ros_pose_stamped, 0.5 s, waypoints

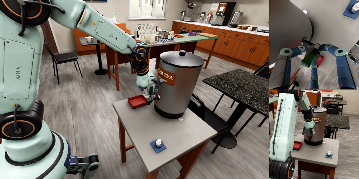R 499 26 966, 35 -2 -94, -93 6 -35, 39, tips 0 -28 147, 24 13 146, -22 14 145. Camera 211 -436 1365, 32 76 -57, 93 -37 3
pose: {position: {x: 0.4993, y: 0.0259, z: 0.9664}, orientation: {x: -0.675, y: 0.716, z: -0.129, w: 0.122}}
gripper: {position: 0.0390}
thumb: {thumb_x: 0.0000, thumb_y: -0.0284, thumb_z: 0.1474}
index: {index_x: 0.0243, index_y: 0.0130, index_z: 0.1462}
middle: {middle_x: -0.0225, middle_y: 0.0140, middle_z: 0.1452}

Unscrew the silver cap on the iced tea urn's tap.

pose: {position: {x: 0.4993, y: 0.0256, z: 0.9666}, orientation: {x: -0.675, y: 0.716, z: -0.132, w: 0.123}}
gripper: {position: 0.0493}
thumb: {thumb_x: 0.0000, thumb_y: -0.0339, thumb_z: 0.1463}
index: {index_x: 0.0278, index_y: 0.0150, index_z: 0.1461}
middle: {middle_x: -0.0275, middle_y: 0.0168, middle_z: 0.1462}
